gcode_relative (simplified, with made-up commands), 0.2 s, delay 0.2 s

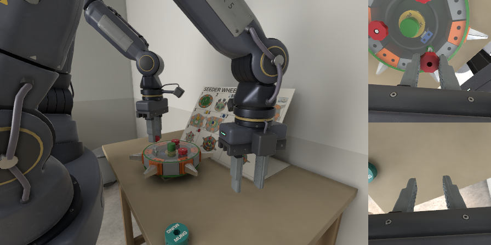R 428 -284 101, 0 0 -100, 96 -28 0, 38. L 348 21 123, 0 0 -100, -79 -61 0, 26. Base. Camera 175 -487 300, 47 85 -24, 87 -49 -2

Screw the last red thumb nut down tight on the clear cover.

T2 G91 G1 X0.2 Y0.1 Z-5.1 A0.0 B0.0 C0.0 S0.0
